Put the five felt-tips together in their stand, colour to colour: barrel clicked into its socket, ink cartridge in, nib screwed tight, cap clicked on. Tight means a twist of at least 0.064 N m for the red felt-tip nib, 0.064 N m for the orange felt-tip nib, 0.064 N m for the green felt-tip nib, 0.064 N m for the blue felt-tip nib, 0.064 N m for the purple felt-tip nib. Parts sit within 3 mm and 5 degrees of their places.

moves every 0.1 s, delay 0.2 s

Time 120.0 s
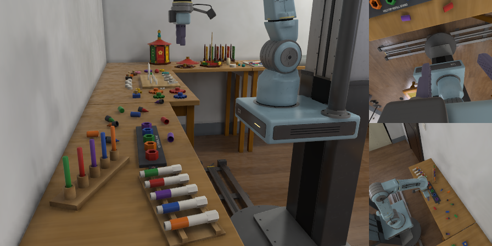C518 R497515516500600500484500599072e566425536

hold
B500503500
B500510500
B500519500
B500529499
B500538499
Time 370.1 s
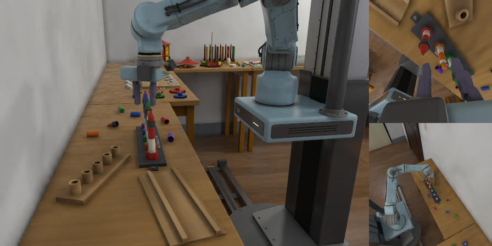C518 R474548457499600497405500530033e553473463

R474508550494467500500e457486541
R472511551493466499500e456498536
R471513553493464498500e453507535
R470515554494464497500e451515536
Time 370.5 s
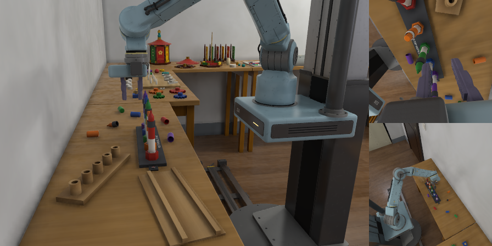C518 R463550478502599488401500484033e536463480

R471518554494464496500e451522537
R471521553494463495500
R471523551495464495500
R473527548496467495500
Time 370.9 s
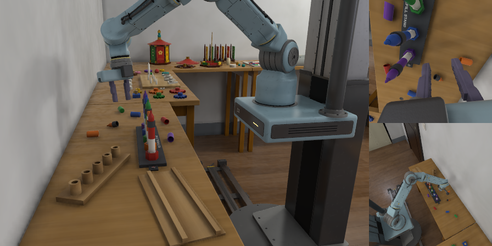C518 R451557502515597483424500435033e514469496

R477530541498473495500
R483529529499481496500
R491523515499490498500
R498513505
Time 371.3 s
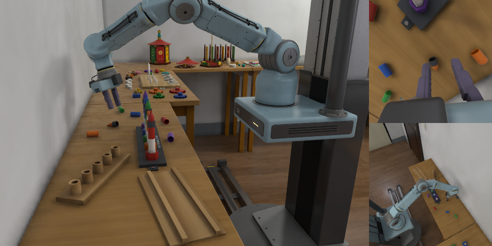C518 R440568523530595488464500407033e496486511

R499505501
hold
hold
hold
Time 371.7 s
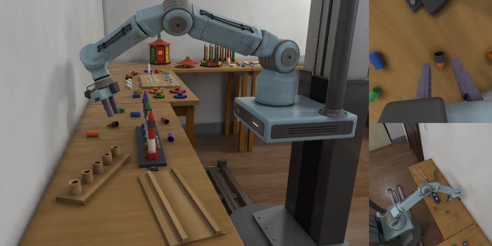C518 R437575527533594490473500404033e492492514

R502510498
R503520496500501500500
R503522496500501499500
R503519497500501499500
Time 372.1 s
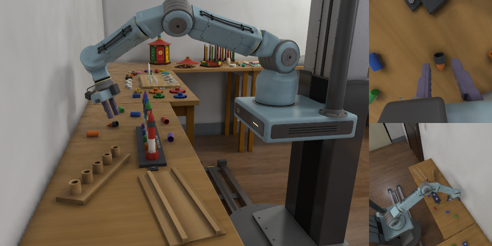C518 R438578527533594490473500404033e492493514

R501513498
R501507498500501500467
hold
hold
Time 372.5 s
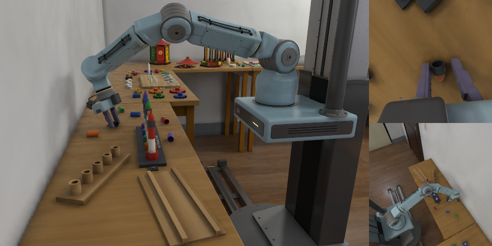C518 R439585525534594490471500404033e491498513

hold
hold
hold
R500499500
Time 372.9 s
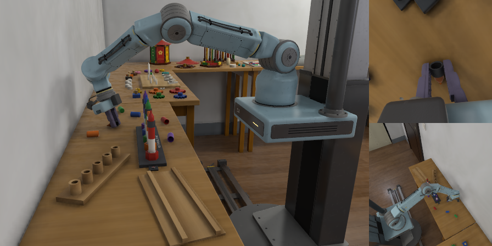C518 R439585525533594490471500404020e491498513

R500493500
R501486498
R506476490499500503500
R511468482496500508500
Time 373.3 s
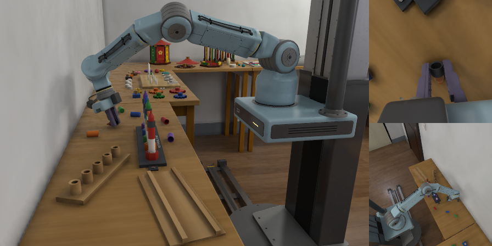C518 R439583525533594490471500404020e491497513

R515461474492501515500
R518459469489503520500
R520459465487504522500
R521460464486505522500
